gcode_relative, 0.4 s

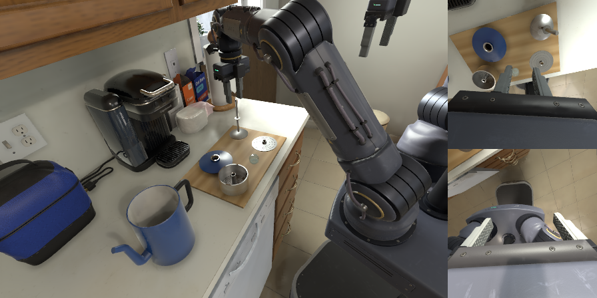R 269 -116 344, 0 0 -100, 0 -100 0, 110. L 542 180 221, 0 0 -100, 0 -100 0, 36. Base. Camera 2 613 549, 65 -44 -62, -62 -77 -11

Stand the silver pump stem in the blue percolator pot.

T1 G91 G1 X0.3 Y-0.9 Z-0.2
T2 G91 G1 X53.1 Y-48.6 Z-17.3
